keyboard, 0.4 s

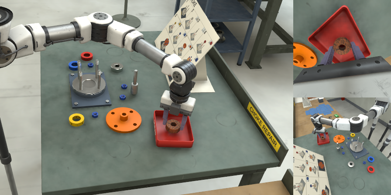R 181 855 928, 0 100 0, 94 0 -33, 54. Base. Camera 896, 6 62 78, 100 -10 0

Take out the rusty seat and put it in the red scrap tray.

> f13 z15
